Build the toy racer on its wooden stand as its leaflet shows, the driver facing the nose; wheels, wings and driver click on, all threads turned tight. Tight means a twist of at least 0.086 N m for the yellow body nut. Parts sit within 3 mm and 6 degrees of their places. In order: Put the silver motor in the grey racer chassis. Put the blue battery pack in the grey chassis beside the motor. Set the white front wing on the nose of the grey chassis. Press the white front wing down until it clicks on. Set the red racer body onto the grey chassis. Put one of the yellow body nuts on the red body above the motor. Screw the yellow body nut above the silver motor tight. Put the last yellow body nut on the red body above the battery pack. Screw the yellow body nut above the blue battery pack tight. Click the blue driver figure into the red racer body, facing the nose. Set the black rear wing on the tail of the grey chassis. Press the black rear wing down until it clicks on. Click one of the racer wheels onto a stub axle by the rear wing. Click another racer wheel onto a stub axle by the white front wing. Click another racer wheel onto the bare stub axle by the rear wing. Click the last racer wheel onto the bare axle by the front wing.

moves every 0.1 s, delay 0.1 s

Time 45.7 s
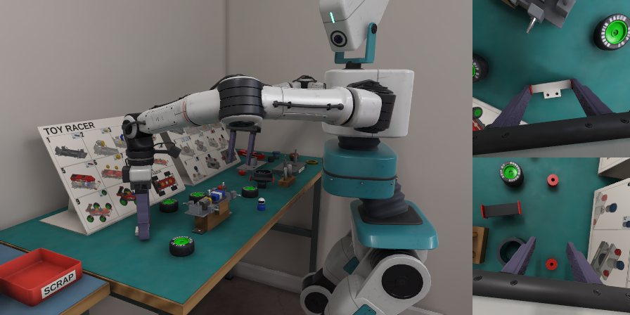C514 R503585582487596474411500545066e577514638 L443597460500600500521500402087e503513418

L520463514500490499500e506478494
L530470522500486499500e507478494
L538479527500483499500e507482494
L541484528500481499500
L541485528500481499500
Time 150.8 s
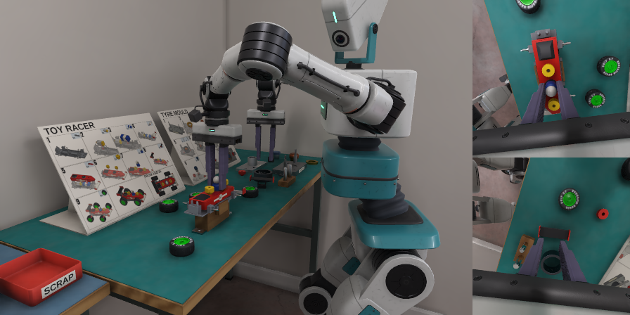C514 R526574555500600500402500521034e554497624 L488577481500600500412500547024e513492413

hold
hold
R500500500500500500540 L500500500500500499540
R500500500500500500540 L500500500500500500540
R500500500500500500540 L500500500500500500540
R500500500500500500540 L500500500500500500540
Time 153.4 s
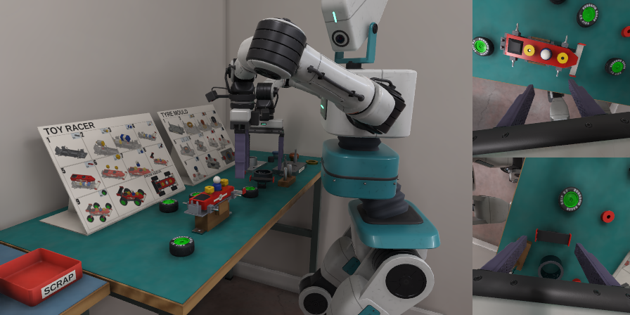C514 R525582555500600500402500520103e552501624 L506566480500600500519500598074e517491406

L517511499500534500500
L513523499500526500500e496510500
L508534500500517500500e494513502
L504537499500509499500e493515503
L501532499
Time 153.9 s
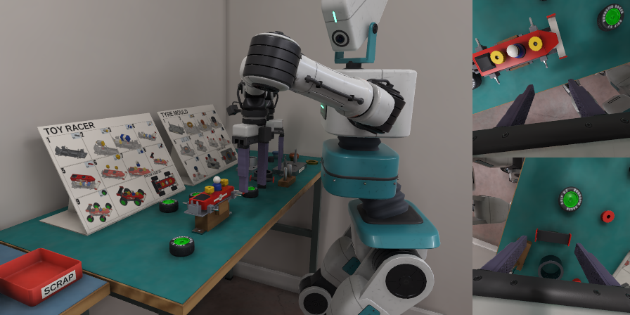C514 R525582555500600500402500520103e552501624 L513578479500600500563500578074e516497405

L500519500
hold
hold
hold
hold
R498509499
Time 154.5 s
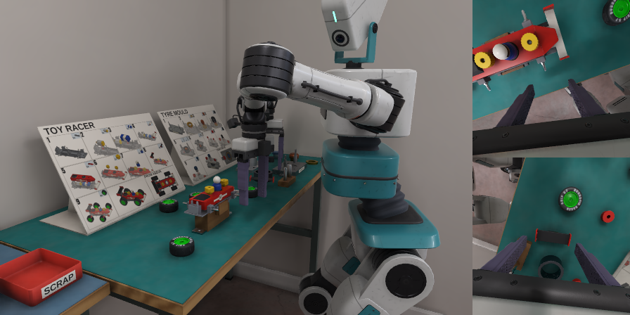C514 R525582555500600500402500520103e551501624 L513585479501600500564499577074e514501406

R496518497
R497521498
R499519499
R500515500e497504498
R500511500
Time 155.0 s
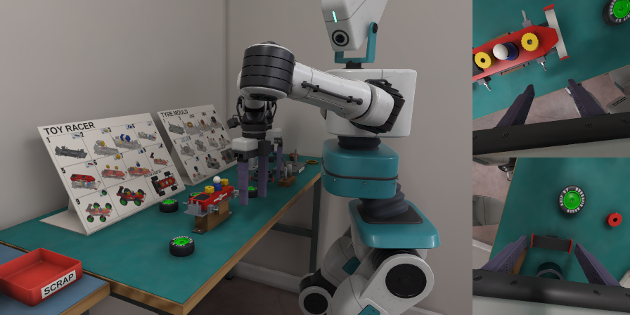C514 R524591554501600500402501520103e549505623 L513585479501600500563499577074e514501406

hold
R500501500
hold
hold
R500500500500500500478
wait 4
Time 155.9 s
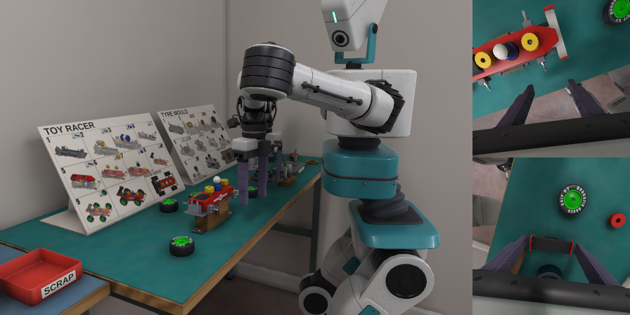C514 R524593554500600500402500520095e548505622 L513585479501600500563499577074e514501406

hold
hold
R500500500500500500495
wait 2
R498486499500501500500
R494472497500503500500
R480471492500508500500
R466476486500514500500
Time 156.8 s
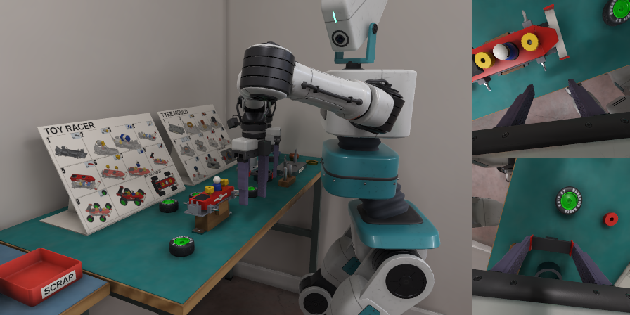C514 R523587553500600500402500522085e549503622 L513585479501600500563499577074e514501406

R459479482500518500500
R458481481500519501500e479489473
R458482482500518501500e481488472
R458481482500518501500
R458481482500519501500
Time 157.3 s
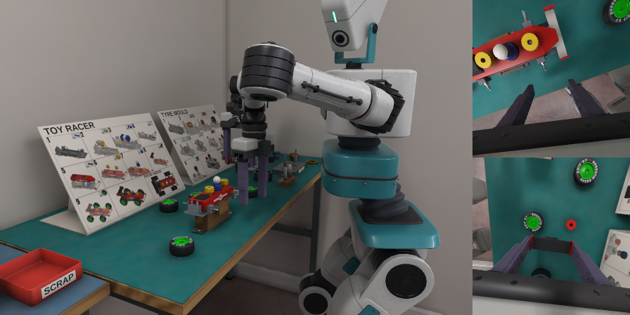C514 R502575544501600500414501552085e538497609 L513585479501600500563500577074e514501406

R458482482500519501500
R458482482500518501500
R458482482500518501500
R463484484500516501500
R470487488500513501500
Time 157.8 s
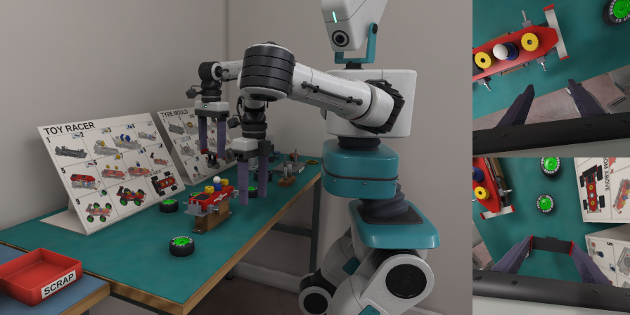C514 R479565534501600500438501579085e529494589 L513585479501600500563500577074e514501406

R483492494500507501500
hold
R499500501
R499500501500500501500
hold
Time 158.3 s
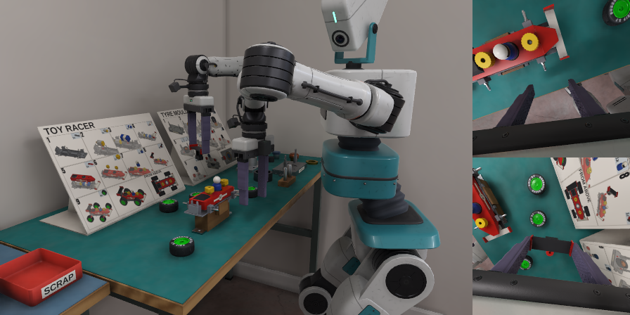C514 R471561530500600500448500585085e526494581 L513585479501600500563500577074e514501406

hold
B500500501
B500500507
B500500519
R501500499 L500500499 B500500533
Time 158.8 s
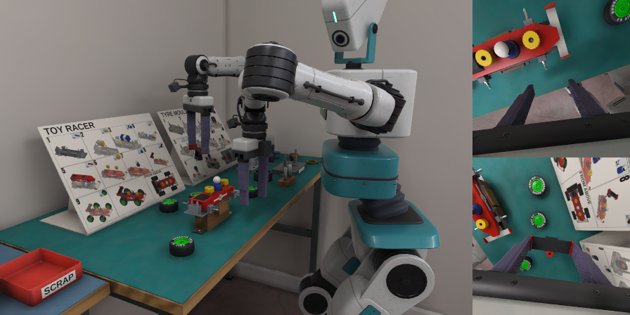C514 R470561529500600500447500585085e526494581 L513585478501600500562500578074e515501405

R500500498 B500500546
R500500498 B500500557
B500500565
L501500499 B500500569
B500500572
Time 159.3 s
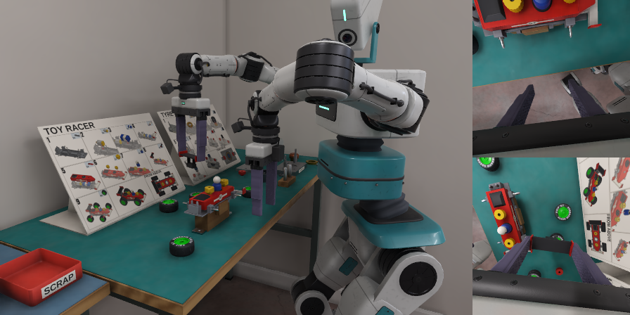C514 R468562501500600500430500572085e512494565 L520585460501600500545499589074e534501391

B500500572
B500500569
B500500564
B500500556
B500500545
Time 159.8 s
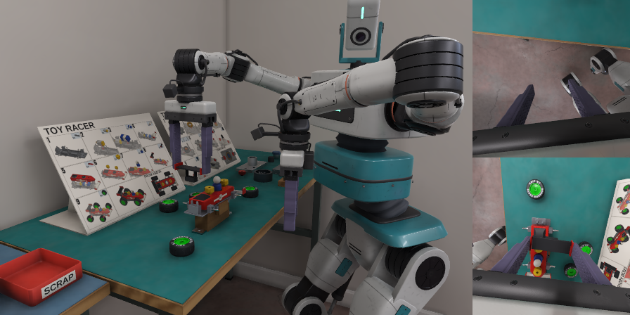C514 R473561466500600500414500551085e499494539 L534585440500600501520499598074e567501377

L499500501 B500500532
B500500519
R499500501
hold
hold
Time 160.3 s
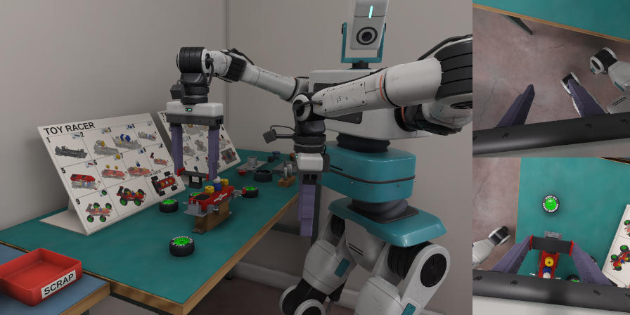C514 R476561455500600500410500544085e495494528 L540585435500600501511499599074e581501374

hold
R500500500 L500500500
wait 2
R499507503500502500500
R498514506500503500500
R498517505
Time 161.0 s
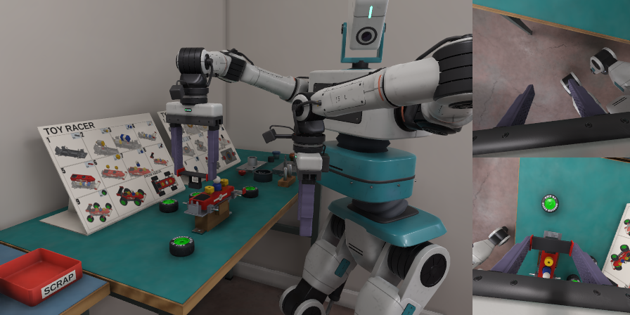C514 R476563456500600500411500545085e495495529 L540585435500600501512499599074e580501374

R499517502500501500500
R500511500
hold
R500500500
hold
hold
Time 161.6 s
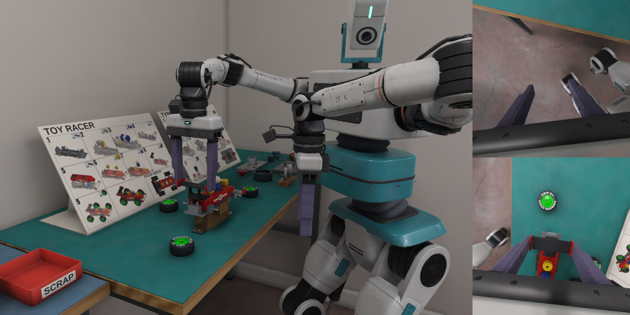C514 R476569457500600500412500547085e494498530 L540585435500600500512499599074e580501374

R499501501
R499502501
R500504500
R500505500
R500505500
R500505500
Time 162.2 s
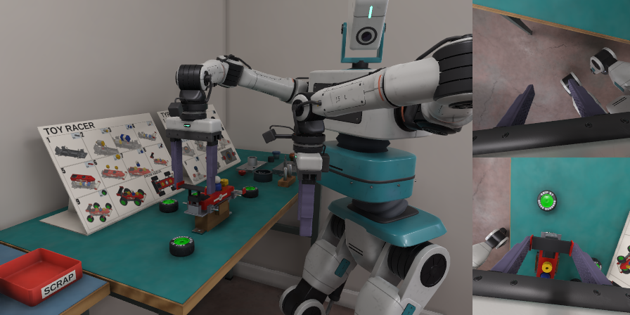C514 R475571458500600500412500547085e493498531 L540585435500600500512499599074e580501374

R500506500
R500505500
R500503500
hold
hold
R500500500500500500540
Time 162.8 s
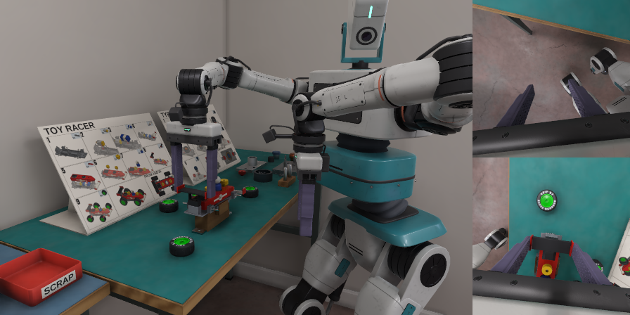C514 R475573458500600500412500547085e493500530 L540585435500600500512499599074e580501374

R500500500500500500540
R500501500500500500540
R500501500500500500540
R500500500500500500537
hold
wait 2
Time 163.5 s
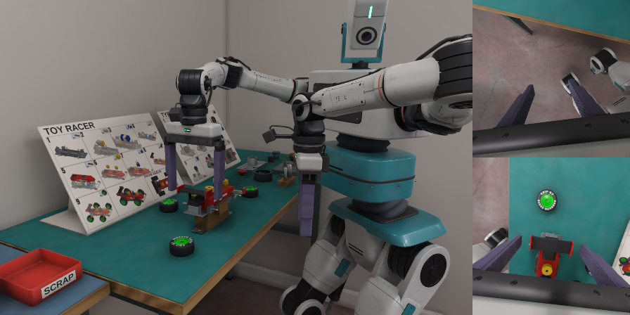C514 R475573458500600500412500547128e493500530 L540585435500600500512499599074e580501374

R500492500
R500479500
R501473503500492500500
R504477508500478500500
R506484511499468501500
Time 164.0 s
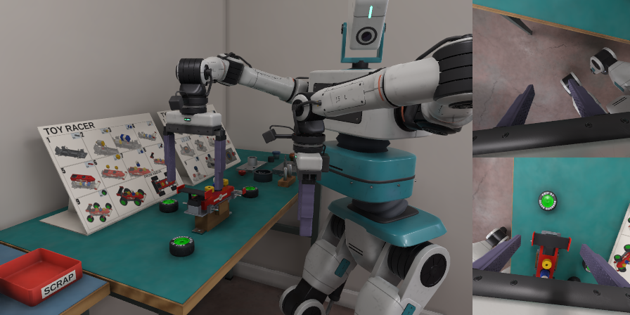C514 R476566458500600500409500542128e494496531 L540585435500600501512499599074e580501374

R506491512499465501500
R506494511499465501500
R506496511500466501500
R506496512500466501500
R506496512500465502500e499497516
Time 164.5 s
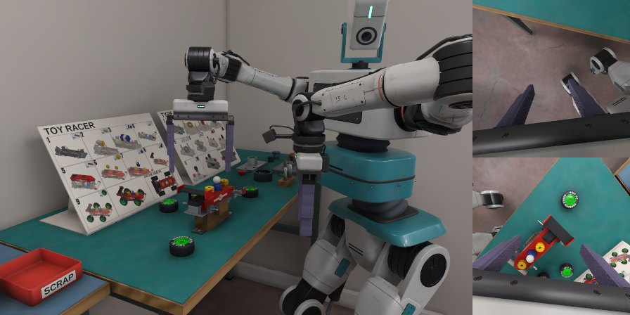C514 R479560464498600497402498479128e492495540 L540585435500600501512499599074e580501374

R506496512500465502500
R507496511500466502500
R507503511500467501500
R506513510500469501500
R504523507500477501500
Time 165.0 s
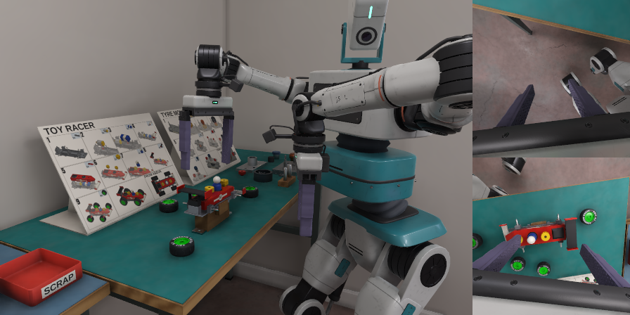C514 R482559471497600495436494423128e491496549 L540585435500600501512499599074e580501374

R502529504500490501500
R500524501500498500500
R500511500
hold
hold
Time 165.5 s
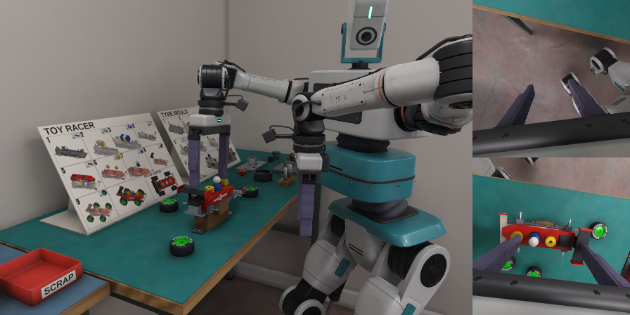C514 R483570473497600494454493412128e489502552 L540585435500600501512499599074e580501374

R500505500
R500509499
R500510500501501500500
R500508502502501499500
R501511503
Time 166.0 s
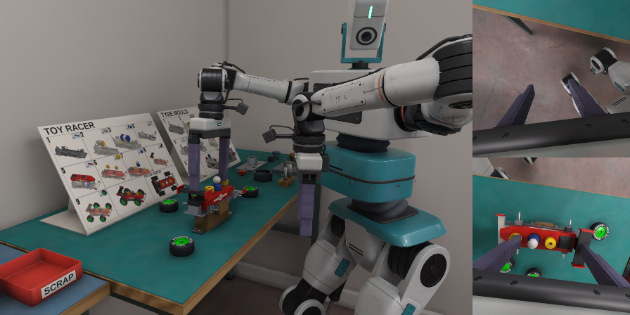C514 R483572472497600494453493412128e489503552 L540585435500600500512500599074e580501374

R501514504503500498500
R501518505505500498500
R502521506505500497500
R502524507506500497500
R503527508506500497500
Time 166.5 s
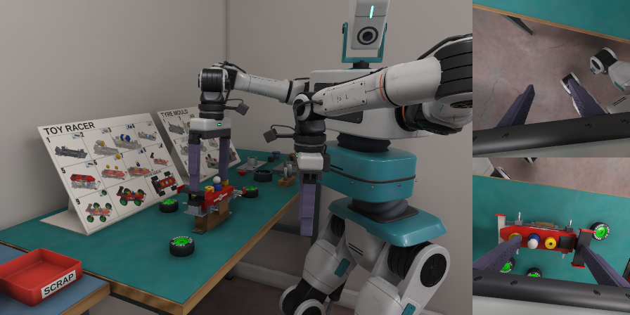C514 R483573473497600495453494412127e489503551 L540585435500600500512500599074e580501374

hold
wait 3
R502523506505500497500
R502519505504500498500
R501514504503500498500
R500510503502500499500
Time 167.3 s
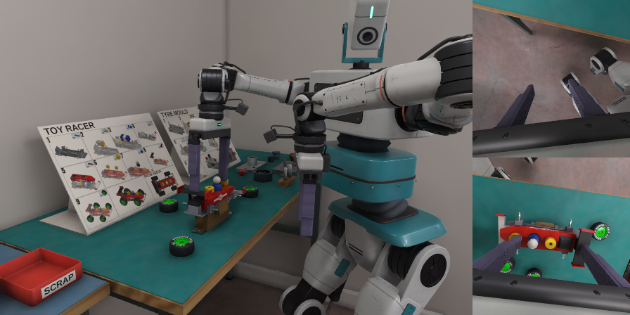C514 R483573473497600495453494412127e489503551 L540585436500600500512500599074e580501374

R500505502501500500500
R499500500500500500500
R499495500
R500490500e502491501
R501491500
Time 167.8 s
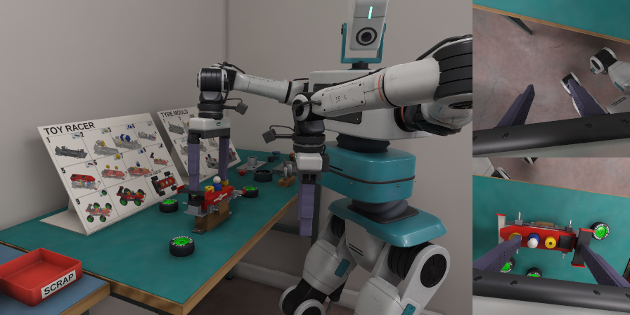C514 R483572473497600494453494412128e489503552 L540585435501600500512499599074e580501374

hold
hold
hold
R502497509500502500500 L491501500504491500500
R505494519501504500500 L480501501509481500500
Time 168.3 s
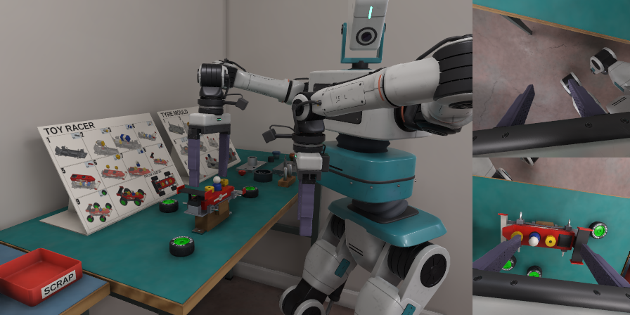C514 R484569473497600494453494412128e489501552 L539585435500600501510499600074e580501374

R507493530502506499500 L473501502512475500500
R510495538503507498500 L470502502514472499500
R511500540503507497500 L468502501515470499500e505510496
R509506536503506498500 L467501501515470499500
R506515522502504498500 L467501501515470498500
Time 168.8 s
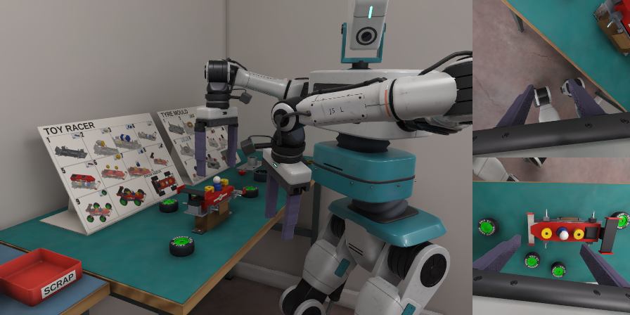C514 R488567491499600498442498418128e491500566 L523586436495597525460475588074e583506372

R502521508 L466500500515471497500
R500516501501500500500 L466500500515471497500
L466500500516471496500
L466500500517472495500e498509500
L466500500517473494500
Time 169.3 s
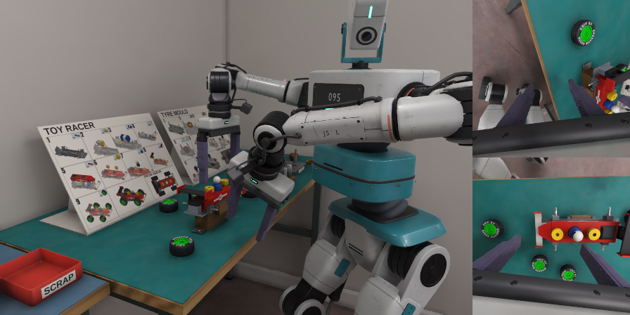C514 R489574495500600500441500420128e491503570 L504585436482586547419460542074e583513371

L466500500518473493500
L467499500519474492500
L467499500520476490500
L467499500521477490500
L467499500522477490500
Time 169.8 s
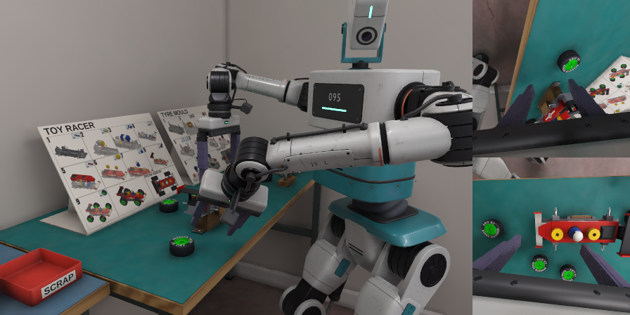C514 R489574495500600500441500420128e491503570 L486585436468570563406471484074e579521373

L468498499521478490500
L471499498519480491500
L476499499515483493500
L486499499509490496500
hold
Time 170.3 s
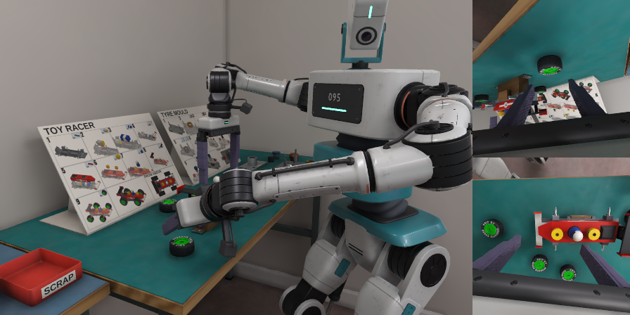C514 R489574495500600500441500420128e491503570 L470584436454554571416500445074e574530376

hold
hold
L499510502
L498519504
L498521503
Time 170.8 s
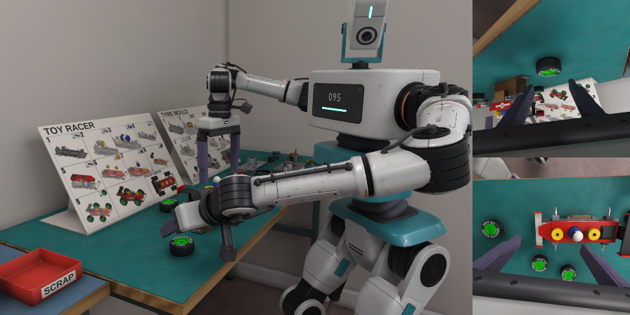C514 R489574495500600500441500420128e491503570 L470587436453553571417500444074e574532376

L499519501
L500515501
L500511500
L500506499
hold
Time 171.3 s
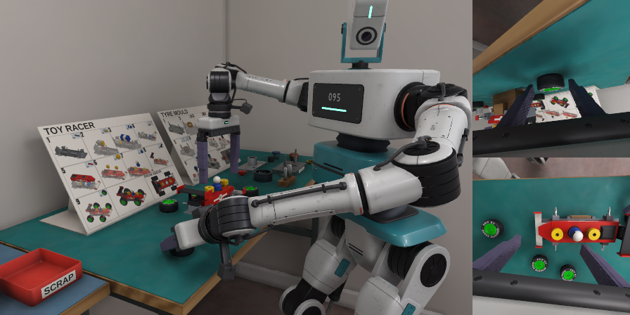C514 R489574495500600500441500420128e491503570 L469596437453553571417500444074e572538379

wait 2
L500500500500501500460
L500500500500501500460
L500500500500500500460
L500500500500500500460
L500500500500500500490
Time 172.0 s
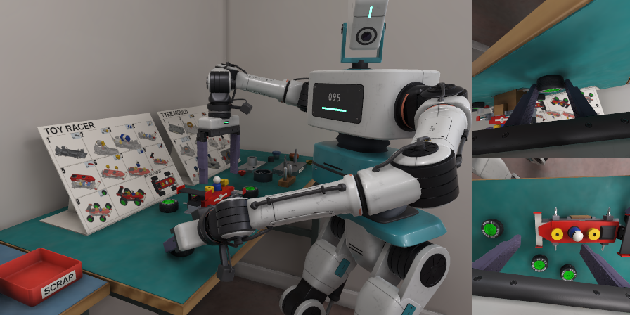C514 R489574495500600500441500420128e491503570 L469596437453553571416500445056e572538379

L500500500500500500490
L500500500500500500490
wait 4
L501486501498501501500
L503474501496504504500
L508479501490512509500
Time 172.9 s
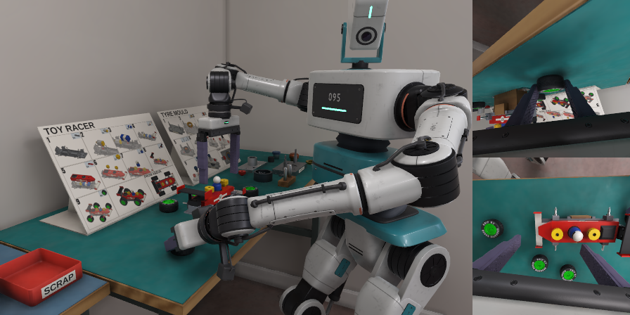C514 R489574495500600500441500420128e491503570 L469593437453553571416499446056e572537378

L512492502484520514500
L513497502481523517500
L514498501481523517500
L514498501481522517500
L514498501481522517500
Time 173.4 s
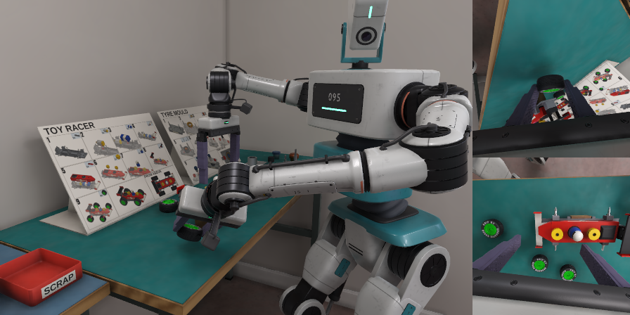C514 R489574495500600500441500420128e491503570 L475587437462563568408464482056e573531376

L514498501481522516500e504487496
L513497500481523516500e502485497
L513497500481523516500
L513498500481522516500
L512498500481522517500
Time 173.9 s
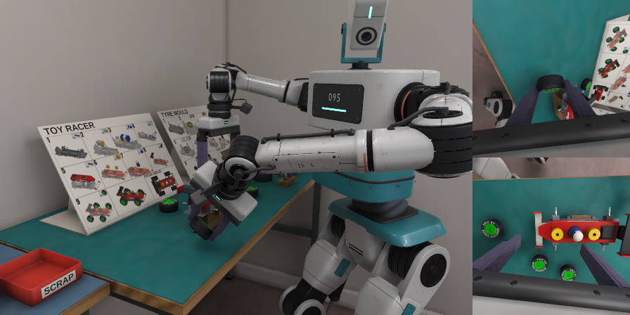C514 R489574495500600500441500420128e491503570 L483586438467575557429441537056e575525374

L512497500481523517500
L512497500481523516500
L511496500481522516500
L511496501481522517500
L511496502482523517500e509490496
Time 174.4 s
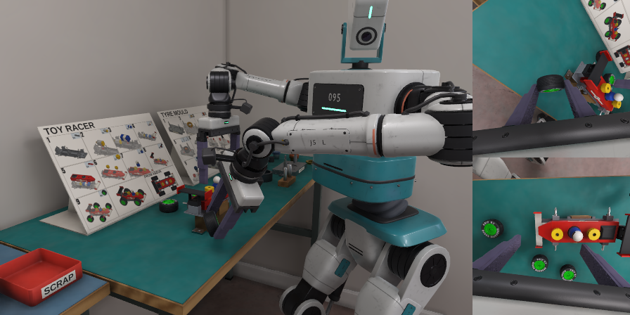C514 R489574495500600500441500420128e491503570 L490585438463583543474447581056e579520372

L510496506482523516500
L509497510481523515500
L508498520480524513500
L506499529480523511500
L504505529484518508500
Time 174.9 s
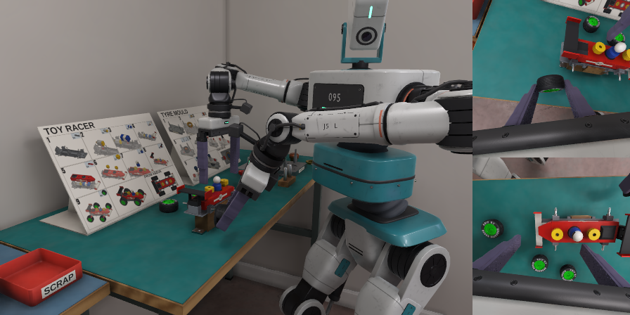C514 R489574495500600500441500420128e491503570 L495583443454584531527481594056e580516372

L502510524490513505500
L501507514495507502500
L501502505
hold
hold
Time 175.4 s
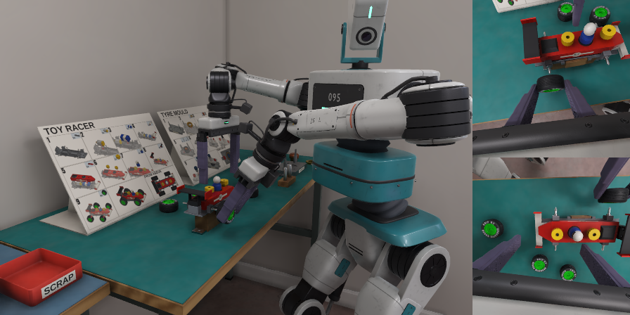C514 R489574495500600500441500420128e491503570 L496585453453585525548501588056e571515377

L499500501
L499500503500499500500
L498500503
L496500502
L495500502e495497504
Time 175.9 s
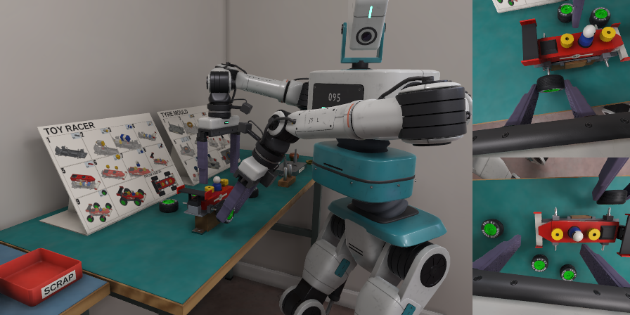C514 R489574495500600500441500420128e491503570 L495585454453585524547500588056e570515377

L495500503
L496500502
L496500502
L496500502
L496500503
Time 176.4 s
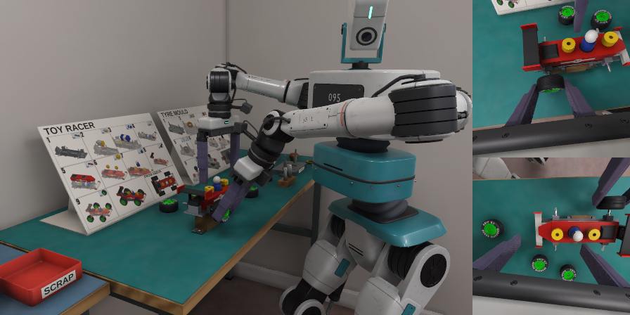C514 R489574495500600500441500420128e491503570 L493585455453585525547500588056e568514379

L497500502
hold
hold
L498500501
L495500503
L493500504
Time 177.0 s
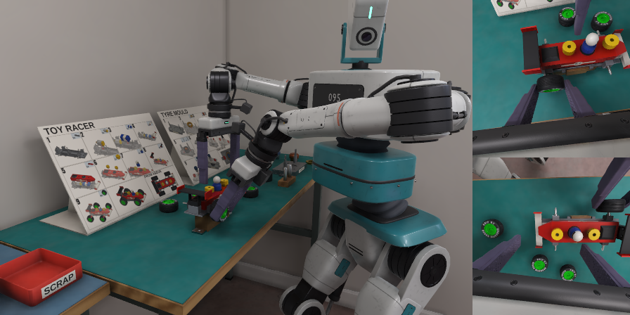C514 R489574495500600500441500420128e491503570 L492585456453585525547500588056e567514380

L493500504
L491500505
L488500507
L485500508
R498501502 L483500510
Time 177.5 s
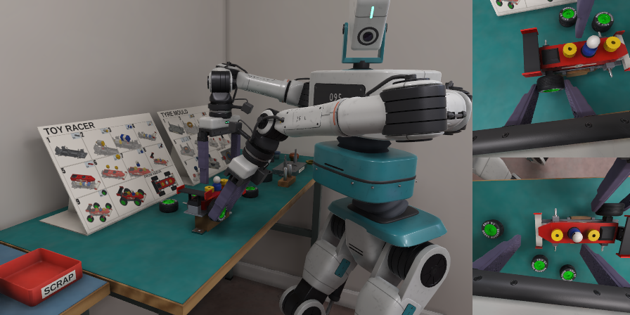C514 R490574495499600500441500420128e491503570 L491585457454586524546500589056e565514381

L483500510
hold
hold
L484500510
L488500508
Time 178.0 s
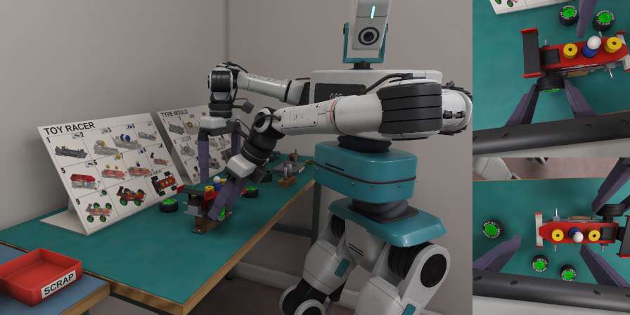C514 R490573495499600500441500420128e491503570 L490585457456587523547500589056e564514382

L492500505
R498501500 L497500502
L501500501
L501500501
L501500501
